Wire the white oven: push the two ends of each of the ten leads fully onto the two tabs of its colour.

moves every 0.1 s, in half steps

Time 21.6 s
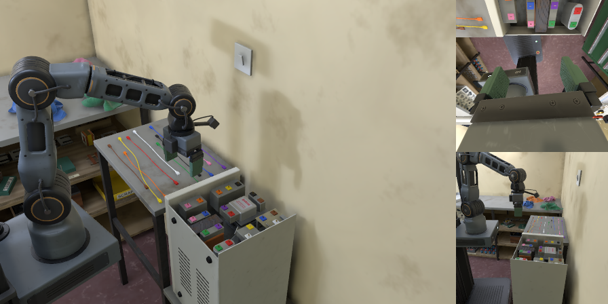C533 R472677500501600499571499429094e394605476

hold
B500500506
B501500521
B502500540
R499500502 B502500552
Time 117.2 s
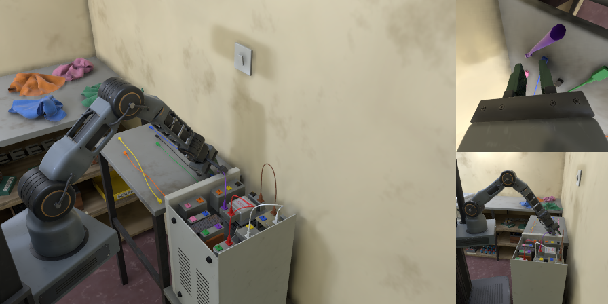C533 R489737582531581549456559432022e430635518

R521516504502500501500
R517514507
hold
R511512505500500500484
hold
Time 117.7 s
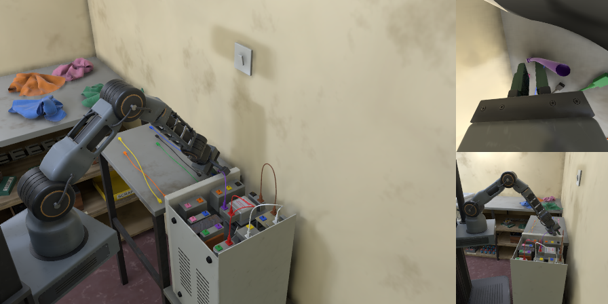C533 R490737582531581550456559432015e432637518

R511512505
hold
hold
hold
hold
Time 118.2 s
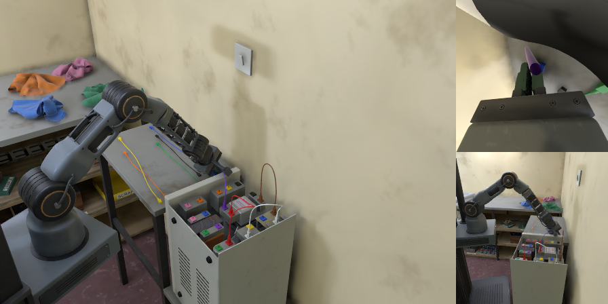C533 R492738582532580550456559433006e432637518

hold
hold
hold
hold
hold
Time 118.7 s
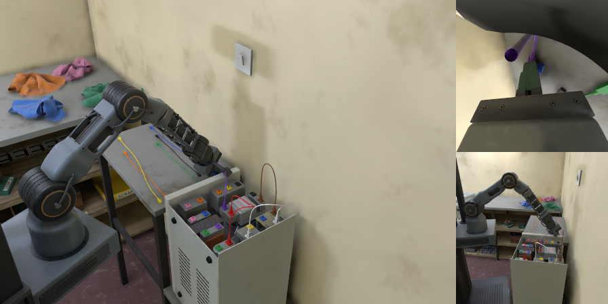C533 R492739583531581550456559432000e432638519

hold
hold
R499498502
R497482498
R497480498
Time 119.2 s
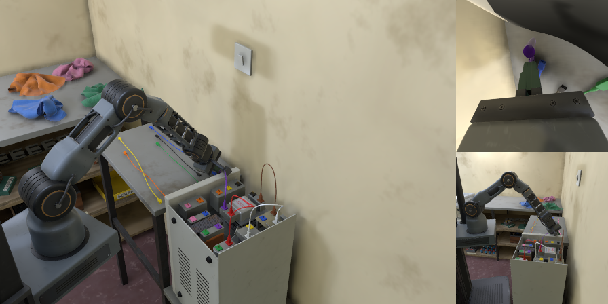C533 R492736583531581550456559432000e432637518

hold
hold
hold
R501490491492492497500
R500482481484482495500
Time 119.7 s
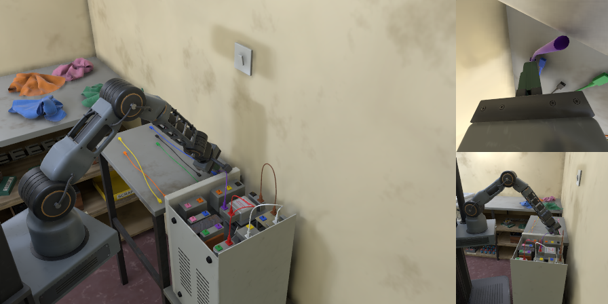C533 R492735581530582548460557428000e431636518

R503470471477470492500
R502464463471462490500
R505456456464454489500
R506452451463448490500
R505450448462446492500
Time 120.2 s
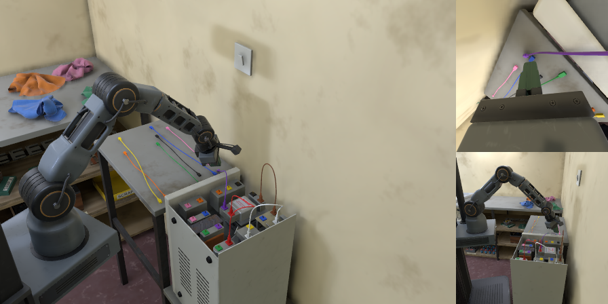C533 R493724570522592533496534406000e429629512

R504452450463444495500
R503450452465442499500
R505450453467444500500
R505454456470448502500
R504462462475452505500
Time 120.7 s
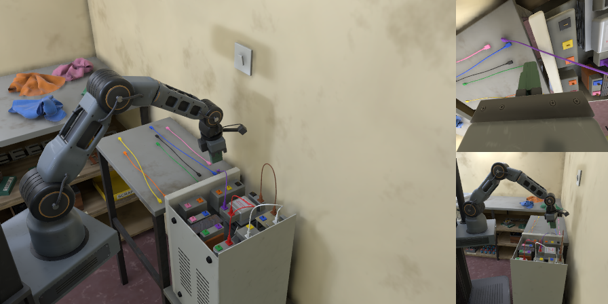C533 R494711558512599512543506410000e427625507

R503470471482462505500
R503478478488474504500
R500490488492486502500
R499498497497496501500
hold
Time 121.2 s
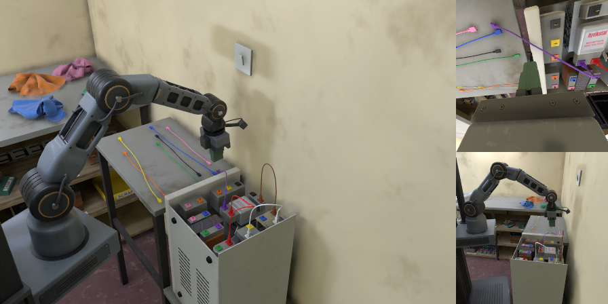C533 R494708554508600506557500418000e427624506

hold
R498500511504512501538
R494500524509524501500
R491500539515538503500
R488502547521550504500
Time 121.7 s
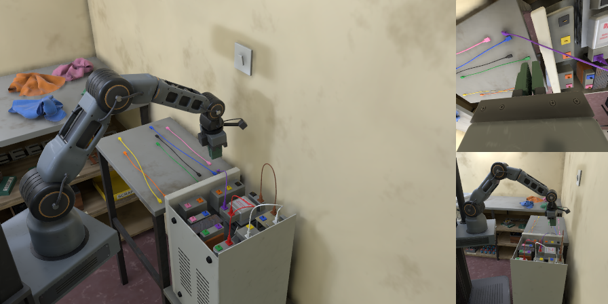C533 R493708560509599512539508408010e426624507

R487506553524558506500
R487510556527560510500
R487516556527562513500
R489524553526562515500
R488530552527560518500
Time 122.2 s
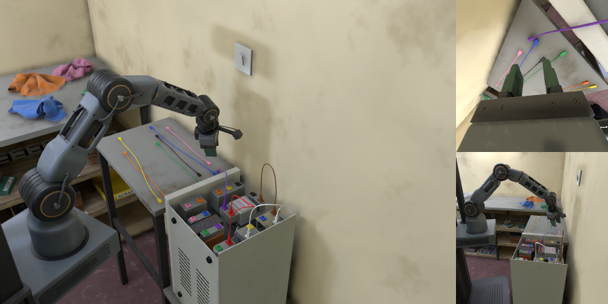C533 R489712574510595530483532407038e426626510

R488536547528560519500
R490542541529560521500
R493546533528556523500
R499548523525552524500
R501546513523546523500
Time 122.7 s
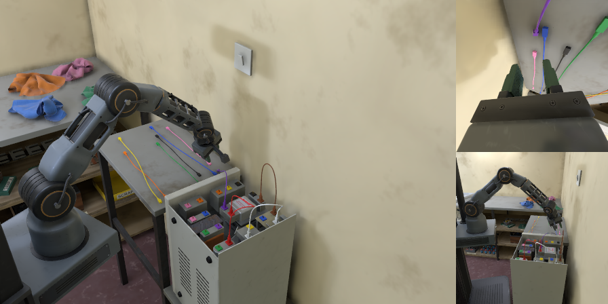C533 R487724583512587548434543438038e429631514

R502536508518534519500
R501526506513522513500
R501512503506512506500
hold
hold
R500500500
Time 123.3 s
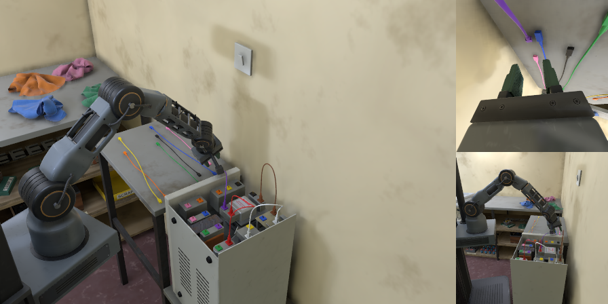C533 R488728584512584553422541452038e431634515

R501502498500500500476
R506512499499502504500
R512522500498506511500
R515528503497506512500
R516528501497506512500
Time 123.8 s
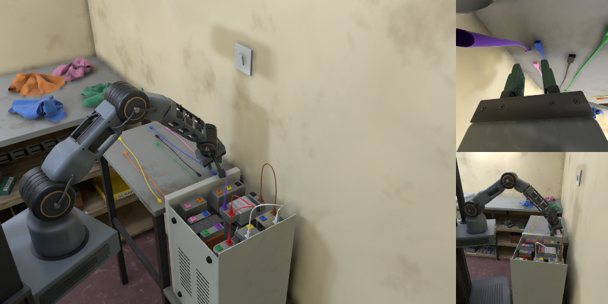C533 R490733584508586551418535454028e434637517

R514524500499506509500
R513518499499504504500
R508514498
R504514498499500502500
R503510499
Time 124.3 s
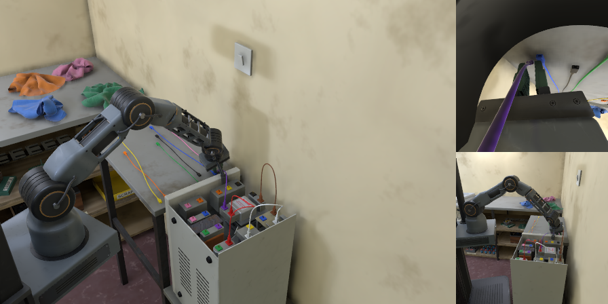C533 R492737584506586550416531456014e437642518

R503504499
hold
hold
R501504498501500498486
hold
hold
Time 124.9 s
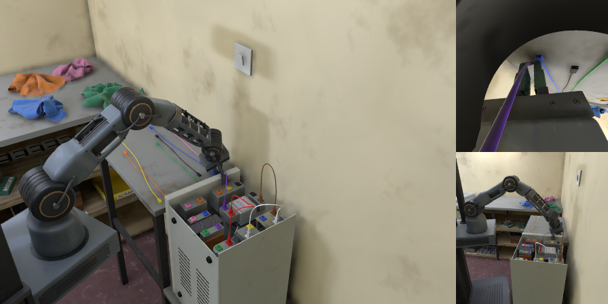C533 R492737584506586550416531456010e437642518

R502504501
hold
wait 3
R502480497
R501456491499498497500
R494430470498488489500
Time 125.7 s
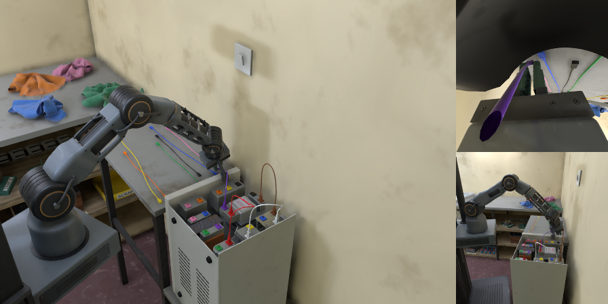C533 R493733583507586550416532456009e436639516

R485420447493476478500
R479418426489464469500
R475424414486456462500
R479432405485452461500
R485438399482450462500
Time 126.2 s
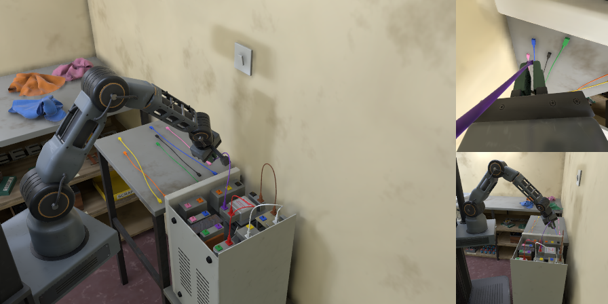C533 R487713564516588546446547430009e423620502

R494448393481450464500
R498454386479452462500
R502458384479452462500
R502458384478452464500
R503458385475452465500
